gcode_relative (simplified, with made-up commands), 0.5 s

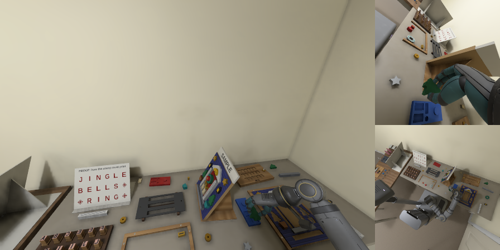R 307 -183 120, 9 5 -99, 54 83 9, 21, tips 12 23 104, 20 57 105, 5 56 105. Base. Camera 30 142 643, 91 -15 -39, -17 -99 0

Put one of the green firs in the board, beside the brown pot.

G91 G1 X16.3 Y-107.0 Z-29.7 A0.9 B-0.6 C17.3 S6.6
